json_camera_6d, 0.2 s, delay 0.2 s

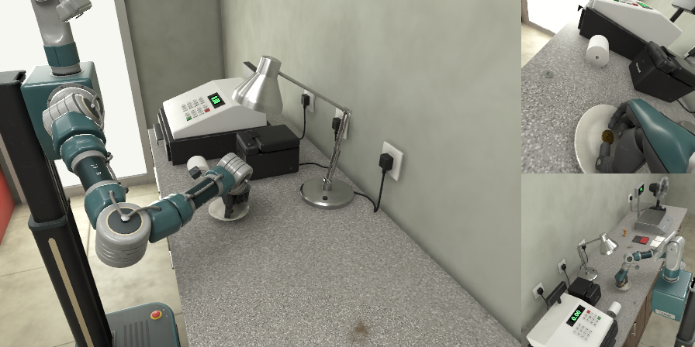R -93 114 1143, -9 88 47, 5 -47 88, 14, tips 18 26 107, 18 66 108, 7 44 65, -10 41 58, -22 41 52. Camera 679, -2 -87 -50
{"arm": {"position": [-0.093, 0.114, 1.143], "rotation": [-0.995, -0.103, 0.000, 0.048, -0.471, 0.881], "gripper": 0.014, "thumb": [0.018, 0.026, 0.107], "index": [0.018, 0.066, 0.108], "middle": [0.007, 0.044, 0.065], "ring": [-0.010, 0.041, 0.058], "little": [-0.022, 0.041, 0.052]}}

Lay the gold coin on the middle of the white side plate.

{"arm": {"position": [-0.093, 0.110, 1.141], "rotation": [-0.995, -0.102, 0.000, 0.048, -0.471, 0.881], "gripper": 0.016, "thumb": [0.018, 0.025, 0.107], "index": [0.017, 0.069, 0.108], "middle": [0.007, 0.043, 0.072], "ring": [-0.010, 0.041, 0.063], "little": [-0.021, 0.040, 0.057]}}
